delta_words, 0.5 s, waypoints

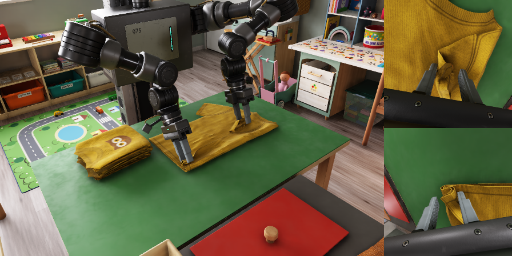R -48 590 783, 29 86 -42, -50 51 70, 36. L 168 595 1020, 18 95 -25, 55 -31 -77, 40. Base. Camera 626, -3 52 85, 100 5 0

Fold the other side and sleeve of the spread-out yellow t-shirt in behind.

R left 10 down 2 away 14 tipaway 17 tipleft 12 L left 6 down 3 away 6 tipaway 12 tipleft 9 B500500500
